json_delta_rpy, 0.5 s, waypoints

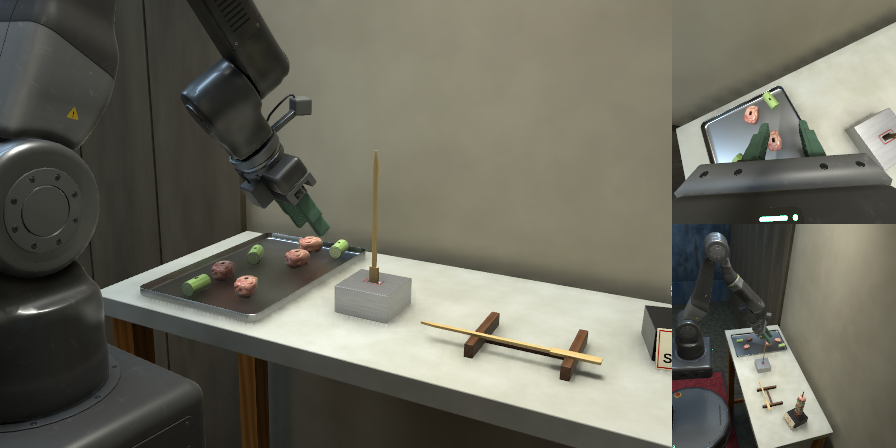R 490 3 76, 59 -16 -79, -28 -96 -2, 41. Camera -230 -580 332, 77 57 -27, 60 -80 0

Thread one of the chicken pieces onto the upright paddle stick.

{"arm": {"position": {"x": 43.1, "y": 63.6, "z": -12.3}, "rotation": {"roll": -1.1, "pitch": -0.8, "yaw": -15.7}, "grip": 0.42}}
